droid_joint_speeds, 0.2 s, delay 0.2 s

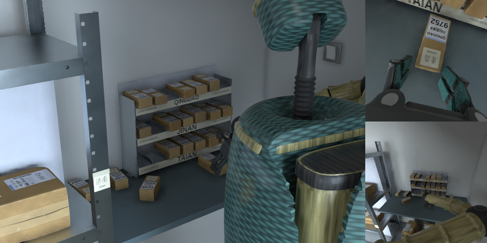R joints 98 52 63 110 -119 -53 62, 793 -240 38, 46 6 -89, 14 -99 0, 73. Torso joints 642. Base. Camera -758 665 910, 85 -40 -35, -43 -90 -1

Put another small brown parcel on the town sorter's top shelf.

[0.00, 0.00, 0.00, -0.01, 0.01, 0.00, -0.01, 0.34, 0.000, 0.000, 0.000, 0.00]
